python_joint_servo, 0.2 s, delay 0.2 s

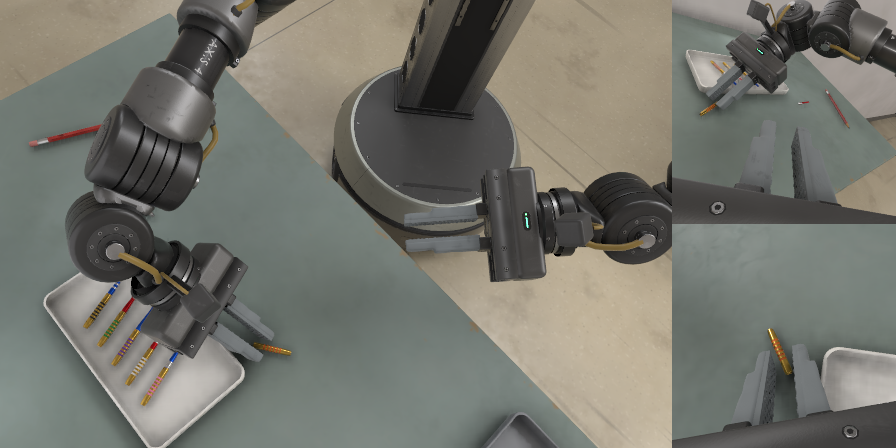R joints 93 33 -129 26 -20 72 -113, 744 -408 19, 29 67 -68, 92 -40 0, 16. L joints 77 -14 -42 37 -57 8 51, 645 -249 141, 6 -97 -25, -96 -12 25, 16. Torso joints 571. Camera 875 -381 636, -42 9 -90, -4 99 11
right.servo_j([1.621, 0.574, -2.244, 0.449, -0.348, 1.254, -1.970])
right.gripper.move(0.016)
left.servo_j([1.343, -0.244, -0.730, 0.654, -0.996, 0.137, 0.896])
left.gripper.move(0.016)
torso.move(0.571)

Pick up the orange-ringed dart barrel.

right.servo_j([1.607, 0.553, -2.256, 0.414, -0.331, 1.275, -1.958])
right.gripper.move(0.000)
